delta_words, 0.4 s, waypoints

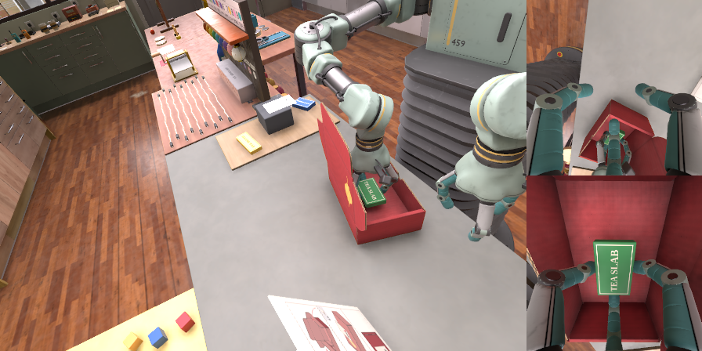R 145 603 528, 0 100 0, -92 0 38, 55, tips 0 -36 146, 32 18 146, -30 17 146. L 280 497 329, 4 100 1, -38 2 -93, 70, tips 0 43 146, 37 -22 146, -37 -22 146. Base. Camera 650, -16 68 72, 97 23 0

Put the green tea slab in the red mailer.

R down 30 away 1 tipaway 0 close 14t500500500i500498500m500499500 L right 0 tipaway 0 open 1t500500500i500500500m500500500 B500500500
